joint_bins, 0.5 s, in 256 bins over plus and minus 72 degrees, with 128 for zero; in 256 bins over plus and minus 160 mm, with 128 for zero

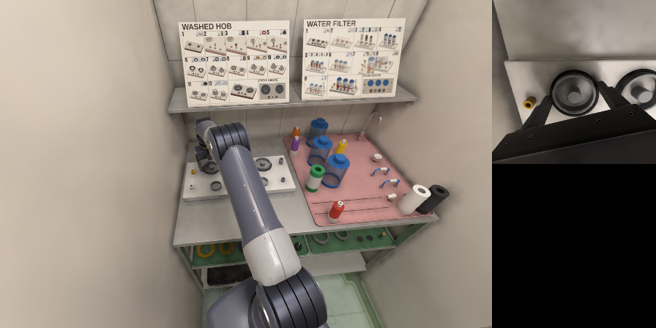R joints 2 69 40 0 71 1, 697 -19 61, 0 0 -100, -4 -100 0, 91. Torso joints 509. Base. Camera 16 119 738, 64 -30 -70, -43 -90 0

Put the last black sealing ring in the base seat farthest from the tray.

128 126 127 128 131 128 185 128 128 128 128
